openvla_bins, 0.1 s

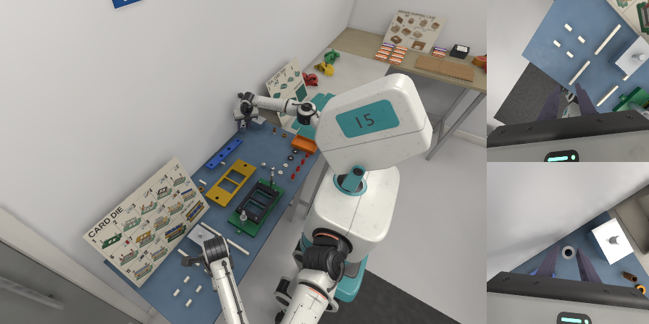R -1 -208 1471, -10 40 91, 96 -20 19, 44. L -78 401 838, -2 66 75, -23 -73 64, 38. Base. Camera 1896, 2 -66 -75

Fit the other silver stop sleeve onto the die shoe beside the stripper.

128 128 128 127 127 129 8 128 128 128 128 128 128 75 128 128 128
